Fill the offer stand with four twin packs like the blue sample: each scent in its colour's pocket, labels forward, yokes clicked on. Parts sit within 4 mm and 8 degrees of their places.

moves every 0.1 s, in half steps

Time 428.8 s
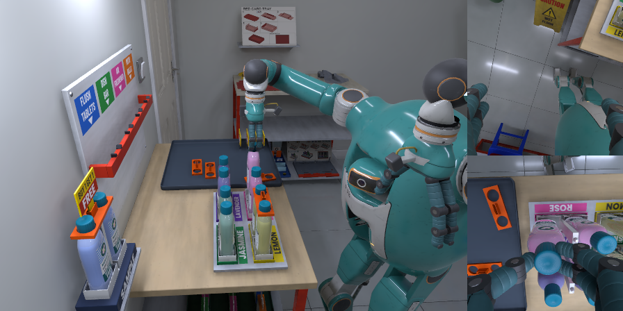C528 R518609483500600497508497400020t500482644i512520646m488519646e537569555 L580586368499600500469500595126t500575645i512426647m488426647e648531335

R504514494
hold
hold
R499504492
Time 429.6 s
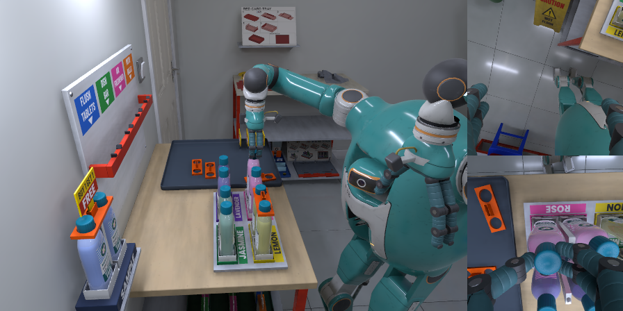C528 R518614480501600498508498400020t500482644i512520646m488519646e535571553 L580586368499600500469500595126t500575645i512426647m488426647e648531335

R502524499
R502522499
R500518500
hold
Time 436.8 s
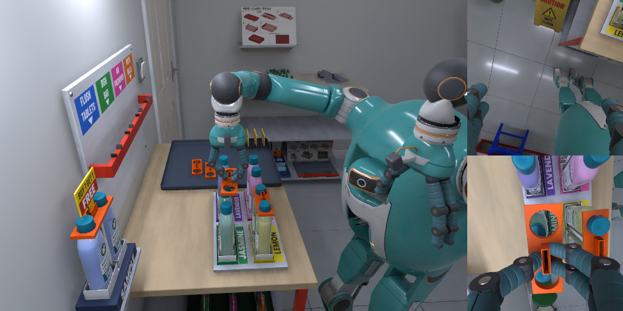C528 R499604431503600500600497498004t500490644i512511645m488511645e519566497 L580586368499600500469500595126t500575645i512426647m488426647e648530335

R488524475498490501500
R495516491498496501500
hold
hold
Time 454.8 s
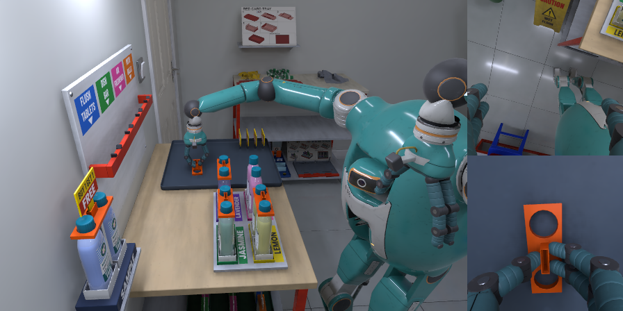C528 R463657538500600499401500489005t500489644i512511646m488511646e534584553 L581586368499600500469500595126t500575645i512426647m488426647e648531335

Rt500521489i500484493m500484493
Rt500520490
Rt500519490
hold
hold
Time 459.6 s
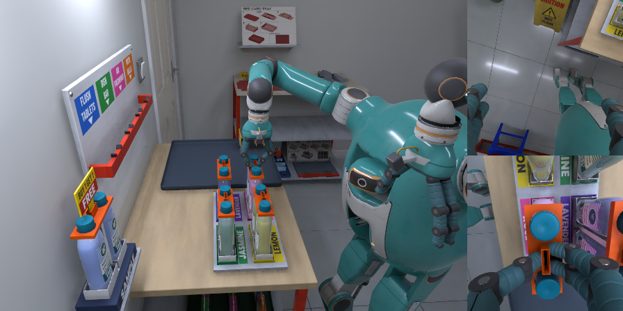C528 R519618470498600499400498495003t500490644i512510645m488510645e532563545 L581586368499600500469500595126t500575645i512426647m488426647e648530335

R500532500
hold
R500530500
R500520500
R500508500
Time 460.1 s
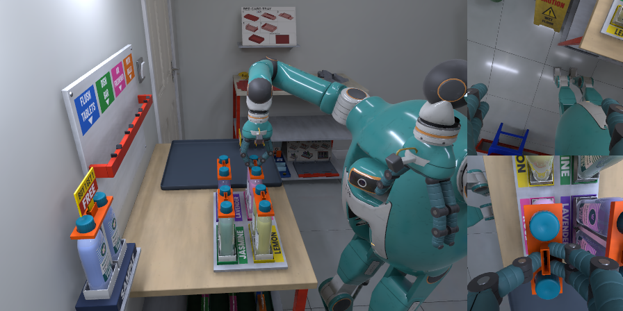C528 R519618470499600499400499495003t500490644i512510645m488510645e531563545 L581586368500600500469500595126t500575645i512426647m488426647e648530335

R500496500
R500486500
R500486500
hold
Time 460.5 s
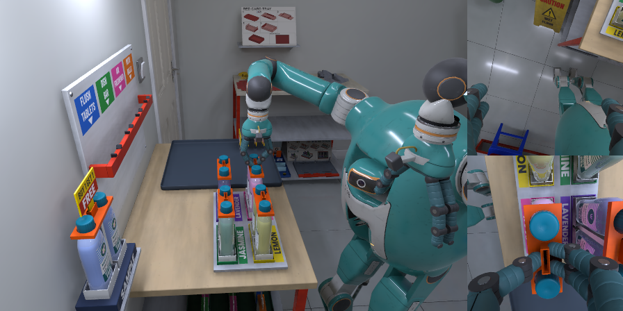C528 R519617470499600499400499495004t500490644i512510646m488510646e531563545 L580585368499600500469500595126t500575645i512426647m488426647e648531335

hold
R500496500
R500498500
R501502502
R503508501501498502500t500515493i500488495m500488495
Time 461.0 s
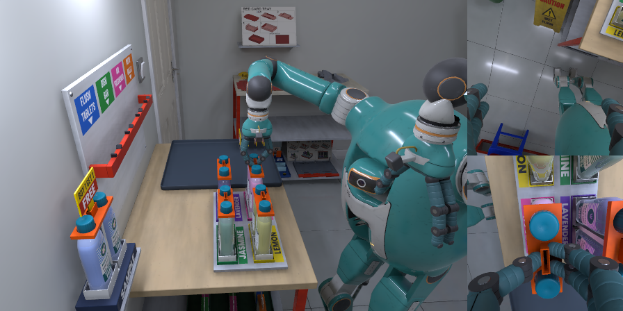C528 R519617471499600499400499495004t500490644i512510646m488510646e532563545 L580585368499600500469500595126t500575645i512426647m488426647e648531335

R503506501t500505498i500496499m500496499
R502502499t500499500i500501500m500501500
Rt500498500i500502500m500502500
Rt500498499i500502499m500502499
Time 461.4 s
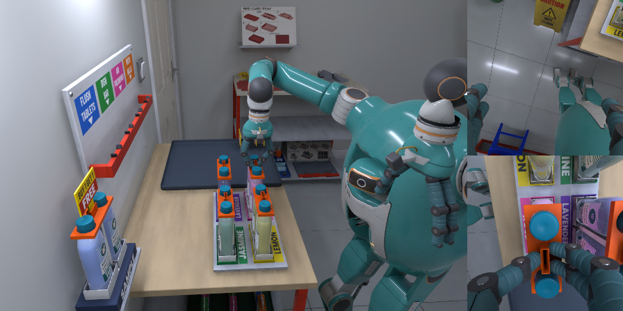C528 R519618471498600499400498494008t500487645i512512646m488512646e532563545 L581585368499600500469500595126t500575645i512426647m488426647e648531335

hold
R500500500t500498500i500503500m500503500
R500488500t500495501i500506501m500506501
R499474503t500498501i500502501m500502501
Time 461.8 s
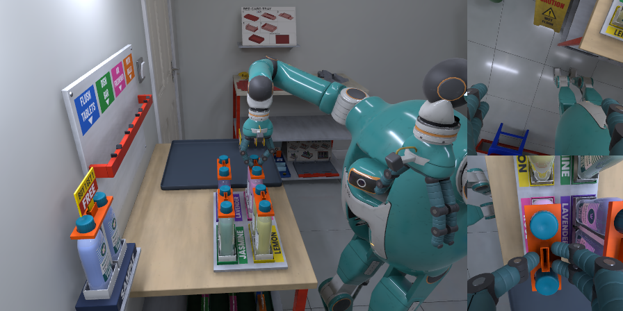C528 R519616471498600499400498494015t500484645i512516646m488516646e532563545 L580586368499600500469500595126t500575645i512426647m488426647e648531335

R498464511t500499501
R497460527
R497472555
R495490581
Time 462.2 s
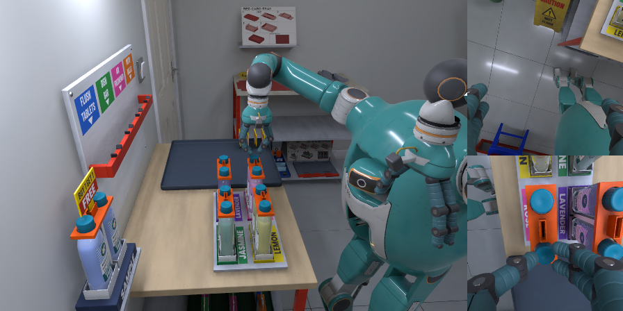C528 R518609479498600499400498494015t500484645i512516646m488515646e536560550 L580586368499600500469500595126t500575645i512426647m488426647e648531335

R493506604
R491516617501500502500
R492520623
R491518626
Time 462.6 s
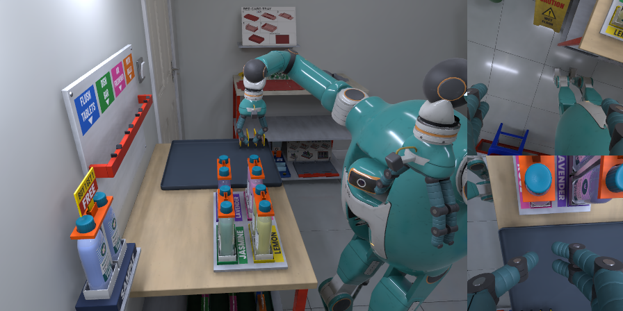C528 R516612501497600499400497494015t500484645i512515646m488515646e554561567 L580586368499600500469500595126t500575645i512426647m488426647e648531335

R490518624
R490520624
R492520623501500502500
R492518623e575494523
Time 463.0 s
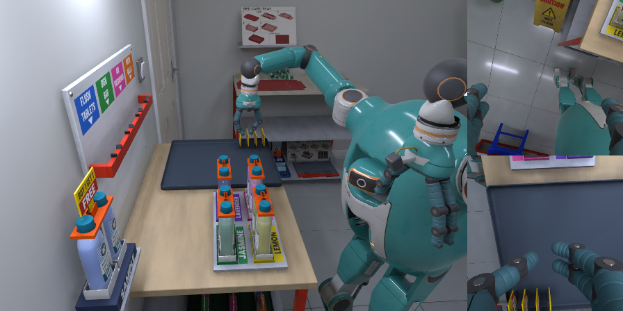C528 R513616532497600499400496495015t500484645i512515646m488515646e574558576 L580586368499600500469500595126t500575645i512426647m488426647e648531335

R492518623
R489520622
R490524624
R492526623501500502500
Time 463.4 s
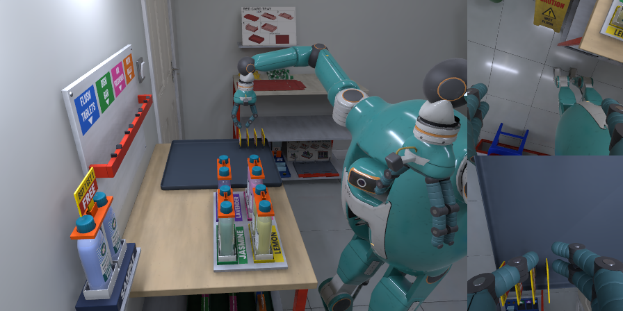C528 R511620555496600498400496495015t500484645i512515646m488515646e584557578 L581586368499600500469500595126t500575645i512426647m488426647e648530335

R493534621
R492542612
R491550593503498501500
R493554571
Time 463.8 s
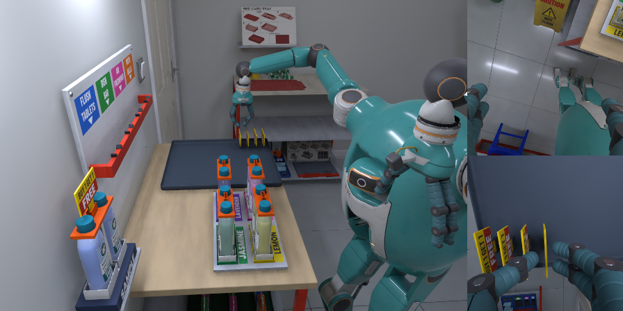C528 R508631581495600498400495494015t500484645i512515646m488515646e585557578 L580586368499600500469500595126t500575645i512426647m488426647e648530335

R496546540
R500534517501500502500
R500518504
hold
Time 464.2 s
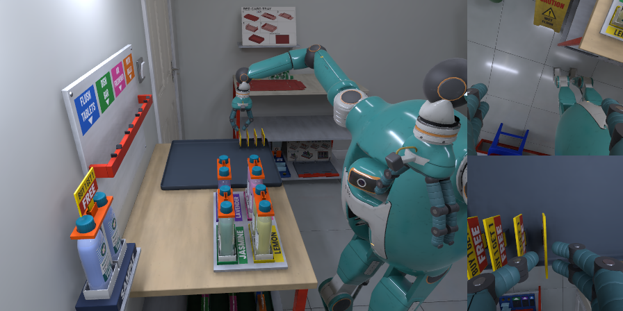C528 R508637585494600498400494494015t500484645i512515646m488515646e583558578 L581586368499600500469500595126t500575645i512426647m488426647e648530335

hold
hold
R500508500
R500516500t500502500i500498500m500498500
R500522500t500503499i500498499m500498499
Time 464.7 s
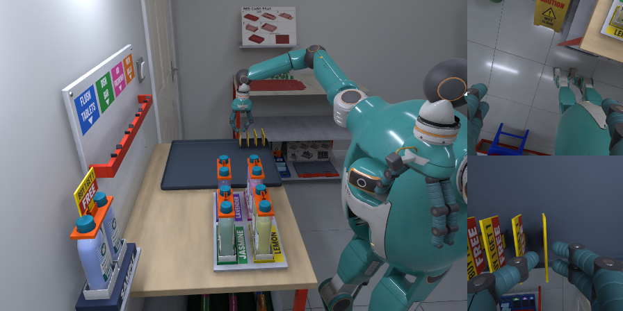C528 R508639585494600498400494494014t500484645i512515646m488515646e582558578 L581586368499600500469500595126t500575645i512426647m488426647e648530335

R500522500t500503500i500497500m500497500
R500520500t500504500i500496500m500496500
R500518500
Rt500504500i500496500m500496500
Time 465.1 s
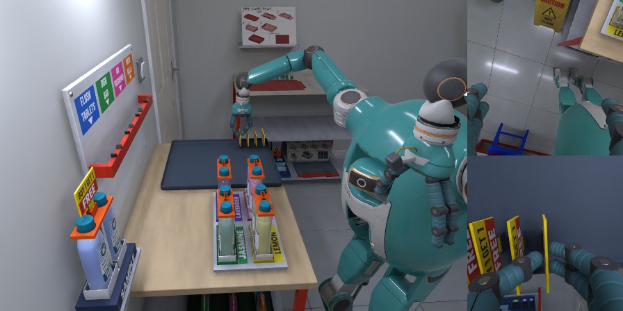C528 R508643585494600498400494494006t500488645i512511646m488511646e581559578 L581586368499600500469500595126t500575645i512426647m488426647e648530335

Rt500504500i500496500m500496500
Rt500504500i500496500m500496500
Rt500499500i500495500m500495500
Rt500502499i500499499m500499499
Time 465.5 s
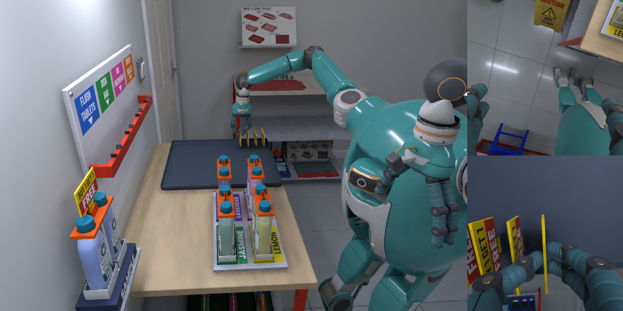C528 R508643585494600498400494494001t500490646i512508647m488507647e581559578 L581586368499600500469500595126t500575645i512426647m488426647e648530335

Rt500506497i500497498m500497498
R500498500t500511495i500495497m500496497
R500486500i500494497m500494497
R499468498
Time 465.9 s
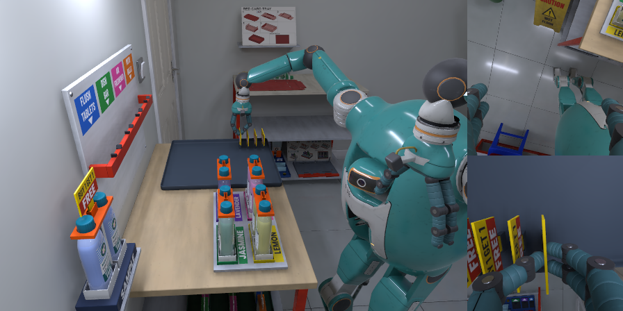C528 R508641585494600498400494494000t500492645i512508646m488508646e581559578 L580586368499600500469500595126t500575645i512426647m488426647e648530335

R500446494t500508497e519500504
R499426485
R498418460
R496422433
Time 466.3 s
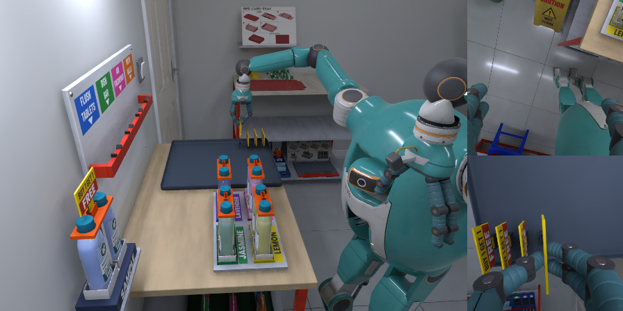C528 R508625579494600498400494494000t500492645i512508646m488508646e585558579 L581586368499600500469500595126t500575645i512426647m488426647e648530335

R492434407
R489446388
R487458377500500500500
R488466374
